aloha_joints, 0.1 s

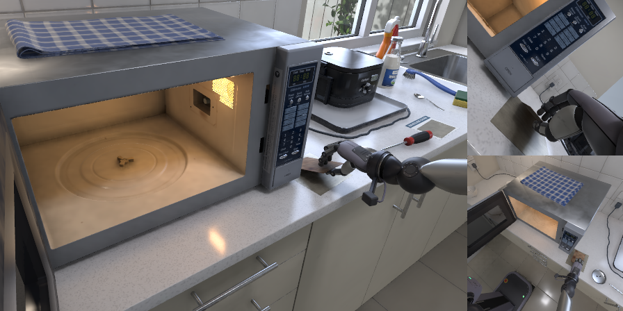R joints 66 89 89 99 -53 13 -39, 547 -398 36, 62 1 -79, 78 4 62, 9, tips 13 29 104, 18 51 105, 4 51 105, -10 53 102. Torso joints 791. Camera 139 194 472, 67 -52 -52, -59 -81 5
[1.146, 1.561, 1.553, 1.737, -0.929, 0.233, -0.684, 0.11, 0.013, 0.029, 0.104, 0.018, 0.051, 0.105, 0.004, 0.051, 0.105, -0.010, 0.053, 0.102, 0.791]

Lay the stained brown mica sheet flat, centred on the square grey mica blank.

[1.133, 1.572, 1.538, 1.745, -1.002, 0.253, -0.615, 0.34, 0.013, 0.017, 0.105, 0.018, 0.062, 0.105, 0.004, 0.062, 0.106, -0.010, 0.062, 0.102, 0.791]
